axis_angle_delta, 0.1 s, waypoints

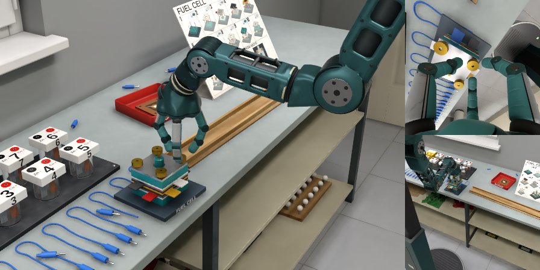R 519 87 117, 0 0 -100, -100 -3 0, 40, tips 0 -29 153, 24 14 152, -25 14 152. Base. Camera -174 933 744, 53 -70 -48, -80 -60 0

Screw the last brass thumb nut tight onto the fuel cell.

position: 0.0 -0.1 -0.4; gripper: 4.0; thumb: 0.0 0.3 0.0; index: -0.1 -0.1 0.1; middle: 0.2 -0.1 0.0
base: 0.1 0.0 0.0
